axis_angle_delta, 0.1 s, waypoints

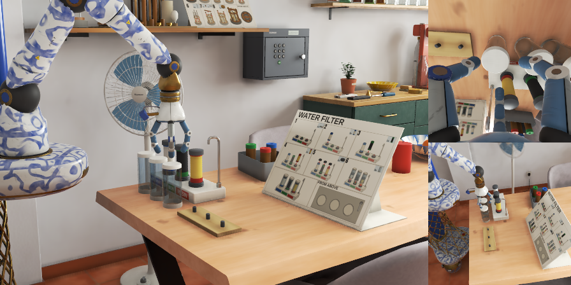R 482 66 172, 0 0 -100, -15 99 0, 69, tips 0 -43 146, 37 21 146, -37 21 146. Base. Camera 671 -1497 519, -4 98 -20, 100 4 0

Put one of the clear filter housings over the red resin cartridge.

position: 0.2 -0.9 -0.4; rotation: -0.73 -0.67 -0.16 0.7; gripper: 7.0; index: 0.0 0.0 0.0; middle: 0.0 0.0 0.0
base: 0.0 0.0 0.0
